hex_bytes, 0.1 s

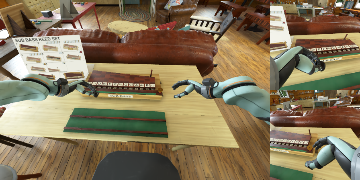R 188 358 264, -73 69 1, 21 21 96, 49, tips 12 9 104, 20 70 105, 6 71 105. L -213 379 278, 69 72 -7, 13 -23 -96, 9, tips 13 -28 104, 20 -48 105, 4 -50 105. Base. Camera 1330, -1 79 61, 100 1 0

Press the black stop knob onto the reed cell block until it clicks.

8497DA8718348D483F6328008008008008008008008008008968328A07C88DB7BEFFF7EC7F480180080080080C7F3808800800800
